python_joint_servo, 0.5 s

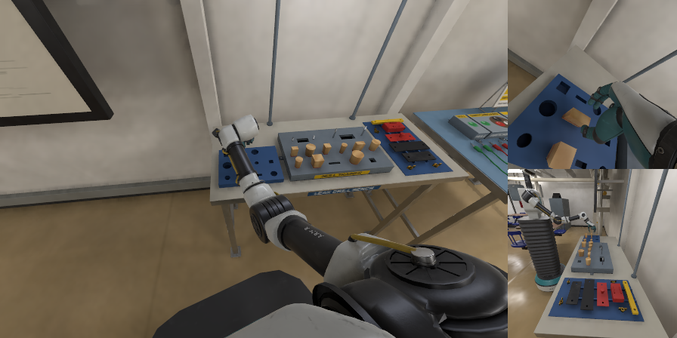R joints 41 -4 62 -15 -67 19, 656 -230 90, 0 0 -100, 96 -28 1, 43, tips 15 18 124, 24 76 125, 6 76 126, -10 40 66, -21 39 60. Torso joints 448. Base. Head -23 49. Camera 63 -37 672, 61 -25 -75, -39 -92 0
arm.servo_j([0.714, -0.065, 1.082, -0.261, -1.177, 0.332])
arm.gripper.move(0.043)
arm.move_thumb(0.015, 0.018, 0.124)
arm.move_index(0.024, 0.076, 0.125)
arm.move_middle(0.006, 0.076, 0.126)
arm.move_ring(-0.010, 0.040, 0.066)
arm.move_little(-0.021, 0.039, 0.060)
torso.move(0.448)
base.move(0.000, 0.000, 0.000)
head.move(-0.399, 0.850)

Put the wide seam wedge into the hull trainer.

arm.servo_j([0.717, -0.067, 1.077, -0.263, -1.175, 0.333])
arm.move_index(0.023, 0.076, 0.125)
head.move(-0.395, 0.851)
